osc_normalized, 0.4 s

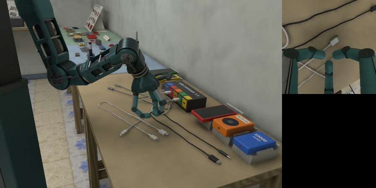R 156 -426 898, -16 -40 -90, -97 -10 22, 18, tips 0 -17 136, 15 9 136, -15 9 137. Base. Camera -503 -675 1296, 83 38 -41, 42 -91 2

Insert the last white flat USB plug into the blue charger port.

[-0.013, -0.028, -0.022, 0.000, 0.000, 0.000, 0.76, 0.000, 0.000, 0.000, 0.000, 0.000, 0.000, 0.000, 0.000, 0.000, 0.000, 0.000, 0.000]
